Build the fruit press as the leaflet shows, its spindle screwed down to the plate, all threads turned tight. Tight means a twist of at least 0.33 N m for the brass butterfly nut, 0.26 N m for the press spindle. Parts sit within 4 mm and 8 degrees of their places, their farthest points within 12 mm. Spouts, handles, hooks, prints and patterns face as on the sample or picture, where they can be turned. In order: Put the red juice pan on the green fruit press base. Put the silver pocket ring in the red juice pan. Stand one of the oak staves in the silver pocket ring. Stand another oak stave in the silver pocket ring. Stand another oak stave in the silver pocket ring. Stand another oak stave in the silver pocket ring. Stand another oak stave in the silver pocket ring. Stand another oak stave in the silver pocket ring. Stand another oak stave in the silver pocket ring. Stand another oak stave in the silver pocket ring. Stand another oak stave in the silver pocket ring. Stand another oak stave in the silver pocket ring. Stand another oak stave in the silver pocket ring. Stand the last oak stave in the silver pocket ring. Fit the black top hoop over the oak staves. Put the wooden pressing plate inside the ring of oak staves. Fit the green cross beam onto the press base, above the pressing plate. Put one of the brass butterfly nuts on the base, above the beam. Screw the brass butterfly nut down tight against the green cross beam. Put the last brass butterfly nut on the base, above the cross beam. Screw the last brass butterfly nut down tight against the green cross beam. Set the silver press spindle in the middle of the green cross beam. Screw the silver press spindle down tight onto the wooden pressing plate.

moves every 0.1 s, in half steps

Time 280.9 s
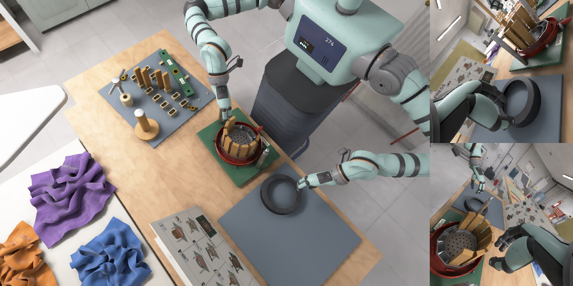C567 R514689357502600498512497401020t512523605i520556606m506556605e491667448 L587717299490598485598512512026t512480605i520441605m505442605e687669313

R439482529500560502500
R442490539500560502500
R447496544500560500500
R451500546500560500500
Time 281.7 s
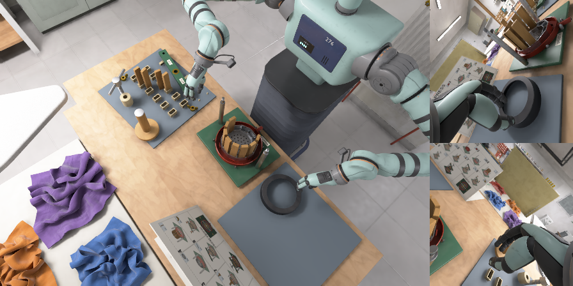C567 R491689375500600497428498431020t512523605i520556606m506556605e489656464 L587717299490598485598512512026t512480605i520441605m505442605e687669313

R457502547500560500500
R455502547502560500500
R455502547502560500500
R457502547502562500500
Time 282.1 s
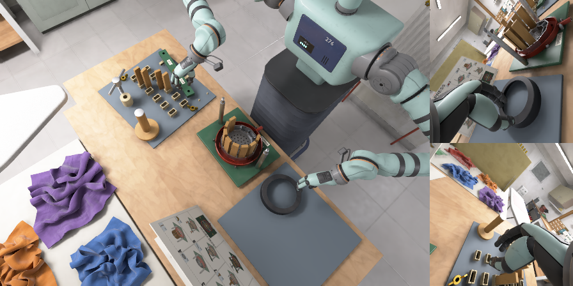C567 R480690385499600498404498470020t512523605i520556606m506556605e489651467 L587717299490598485598512512026t512480605i520441605m505442605e687669313

R457502547502562500500
R455502547502560500500
R455504547502560500500
R457504545500560500500
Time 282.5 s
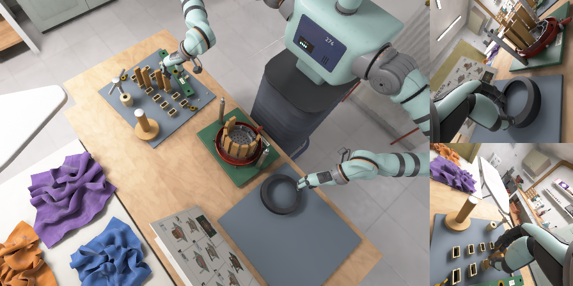C567 R470691395499600499401499517020t512523605i520556606m506556605e489645467 L587717299490598485598512512026t512480605i520441605m505442605e687669313

R457504545500560500500
R457504547500560500500
R457506547500560500500
R459512545502558498500e507452477 Le496502498
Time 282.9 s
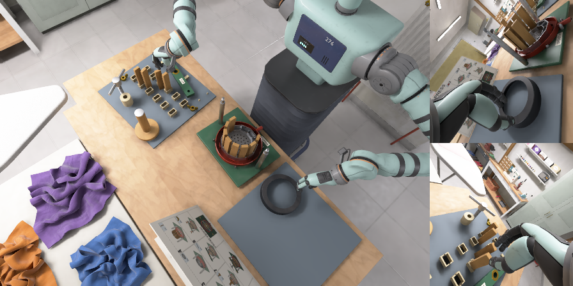C567 R462692404499600499416500554020t512523605i520556606m506556605e490641466 L587717299490598485598512512026t512480605i520441605m505442605e687669313

R459516543502558498500e518420460
R462520541500556500500e522420449
R468528536500550502500e522444445
R479534525500532502500e511480454
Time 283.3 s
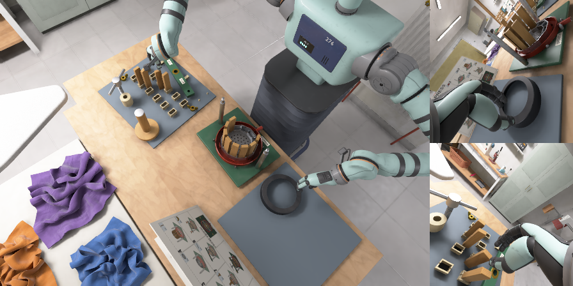C567 R453699413500600500448500585020t512523605i520556606m506556605e494625456 L587718299490598485598512512026t512480605i520441605m505442605e687669313

R489536513500514502500e503502471
R497522508500506500500e498508486
hold
R502498504
